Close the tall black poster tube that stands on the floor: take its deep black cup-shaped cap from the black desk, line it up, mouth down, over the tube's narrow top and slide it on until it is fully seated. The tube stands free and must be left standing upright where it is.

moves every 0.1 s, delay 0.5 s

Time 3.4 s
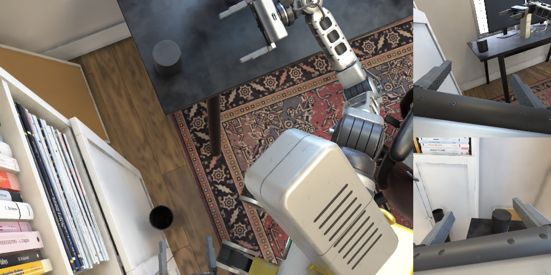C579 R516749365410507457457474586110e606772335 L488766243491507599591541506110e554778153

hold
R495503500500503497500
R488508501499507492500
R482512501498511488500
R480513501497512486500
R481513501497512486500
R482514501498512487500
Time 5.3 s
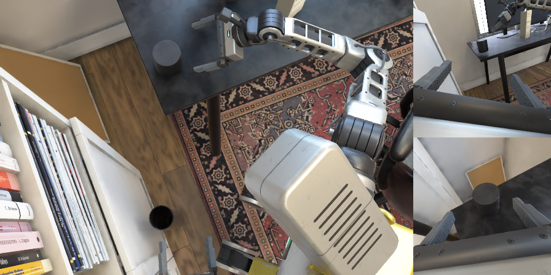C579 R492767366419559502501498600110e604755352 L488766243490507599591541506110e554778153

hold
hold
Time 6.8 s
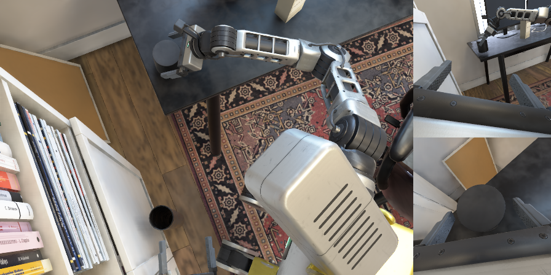C579 R472786368431572511516500599110e579762352 L488766243490507599591541506110e554778153

R500500500500500500460
R500500500500500500460
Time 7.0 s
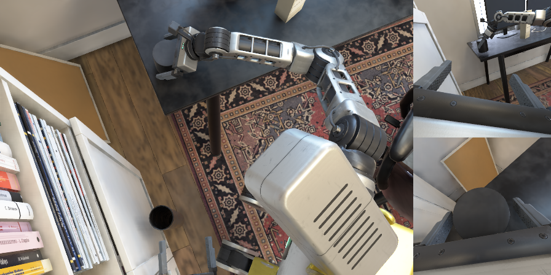C579 R469788369431572511516500599110e577763351 L488767243490507599591541506110e554778153

R500501500500500500460
R500500500500500500490
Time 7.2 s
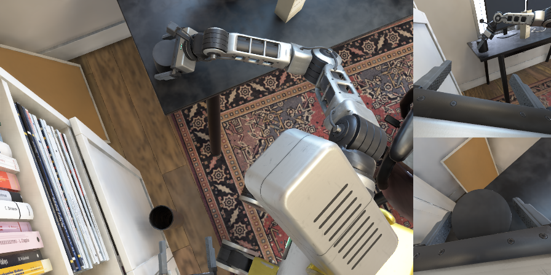C579 R469789369431572511516500599110e577763351 L488767243490507599591541506110e554778153

R500500500500500500490
R500500500500500500490
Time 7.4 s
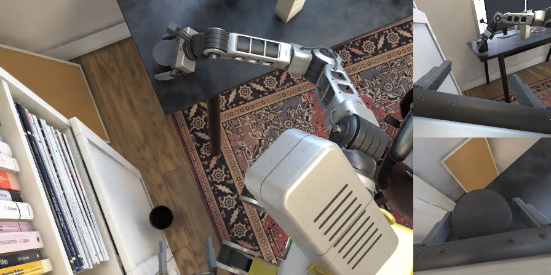C579 R469789369431572511517500599086e577763351 L488767243490507599591541506110e554778153

hold
hold
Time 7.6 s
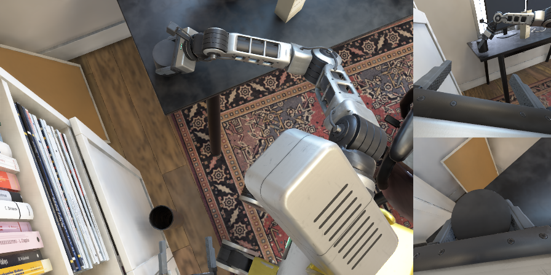C579 R469789369431572511517500599078e577763351 L488767243490507599591541506110e554778153

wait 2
R500491493500497500500
R500482484500494501500
R499481470500492502500
R499487457499490503500
R499493447499489503500
R499496444499488503500
